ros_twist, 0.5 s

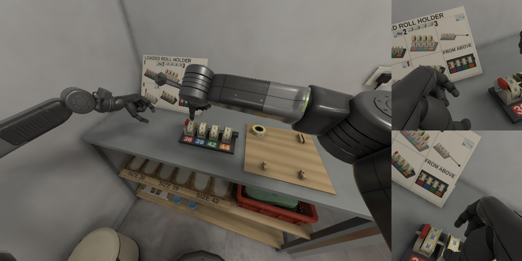R 576 139 976, 17 21 -96, 98 -9 15, 25, tips 15 19 124, 15 75 125, 6 43 74, -10 40 65, -22 39 59. L 550 329 958, 20 -47 -86, -96 7 -26, 26, tips 15 -18 124, 15 -75 125, 7 -43 74, -10 -41 66, -21 -39 60. Base. Camera 164 24 1268, 71 20 -67, 23 -97 -4

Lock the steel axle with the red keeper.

right_twist: {linear: {x: -0.029, y: -0.036, z: 0.027}, angular: {x: 0.00, y: 0.00, z: 0.00}}
right_gripper: {position: 0.025}
right_thumb: {thumb_x: 0.000, thumb_y: 0.000, thumb_z: 0.000}
right_index: {index_x: 0.000, index_y: 0.000, index_z: 0.000}
right_middle: {middle_x: 0.000, middle_y: 0.000, middle_z: 0.000}
right_ring: {ring_x: 0.000, ring_y: 0.000, ring_z: 0.000}
right_little: {little_x: 0.000, little_y: 0.000, little_z: 0.000}
left_twist: {linear: {x: 0.000, y: 0.000, z: 0.000}, angular: {x: 0.00, y: 0.00, z: 0.00}}
left_gripper: {position: 0.025}
left_thumb: {thumb_x: 0.000, thumb_y: 0.000, thumb_z: 0.000}
left_index: {index_x: 0.000, index_y: 0.000, index_z: 0.000}
left_middle: {middle_x: 0.000, middle_y: 0.000, middle_z: 0.000}
left_ring: {ring_x: 0.000, ring_y: 0.000, ring_z: 0.000}
left_little: {little_x: 0.000, little_y: 0.000, little_z: 0.000}
cmd_vel: {linear: {x: 0.000, y: 0.000}, angular: {z: 0.000}}
